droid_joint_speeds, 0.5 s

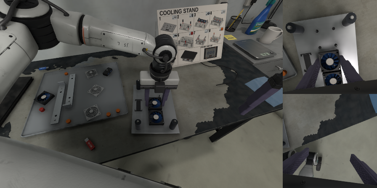R joints -26 132 28 116 -57 71 -140, 392 -295 168, 0 0 -100, 0 -100 0, 128. L joints 97 16 -106 93 -83 76 -90, 444 35 32, 0 0 -100, 25 -97 0, 59. Torso joints 206. Base. Head 15 52. Camera 143 19 468, 60 16 -78, 25 -97 0

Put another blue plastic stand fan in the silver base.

[0.00, 0.00, 0.00, 0.00, 0.00, 0.00, 0.00, 0.00, -0.02, 0.00, -0.01, 0.00, -0.02, -0.02, 0.00, 0.42, 0.000, 0.000, 0.000, 0.000, 0.00, 0.00]
